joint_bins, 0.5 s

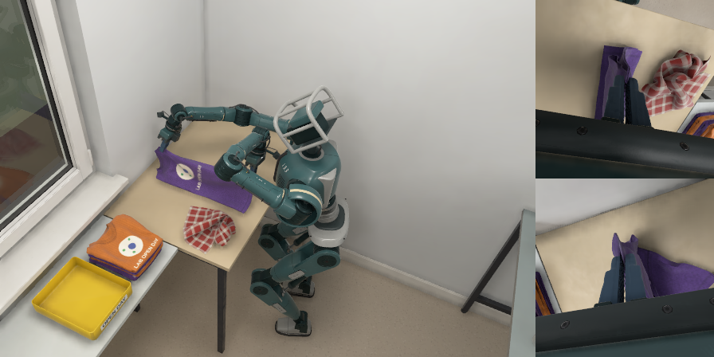R joints 89 15 -68 49 -108 82 51, 686 -121 155, 36 16 -92, -28 -92 -27, 4. L joints 118 -1 -93 112 -64 93 93, 261 -23 156, 8 28 -96, 27 92 29, 4. Torso joints 298. Base. Camera 90 1478 1649, 5 -71 -70, -99 -14 7

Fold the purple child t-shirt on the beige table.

113 148 124 151 125 122 130 15 116 107 117 119 115 112 137 15 128 128 128 128
